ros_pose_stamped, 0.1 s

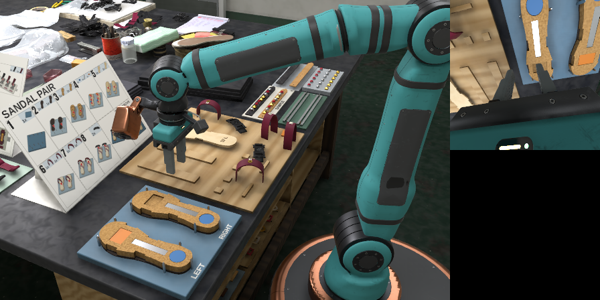R 508 197 147, 1 1 -100, -3 100 1, 42. Camera -9 988 805, 36 -75 -55, -90 -43 -1
pose: {position: {x: 0.5075, y: 0.1971, z: 0.1465}, orientation: {x: -0.013, y: 1.000, z: 0.006, w: 0.004}}
gripper: {position: 0.0421}

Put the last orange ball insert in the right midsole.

pose: {position: {x: 0.4880, y: 0.1296, z: 0.1526}, orientation: {x: -0.021, y: 1.000, z: 0.001, w: 0.005}}
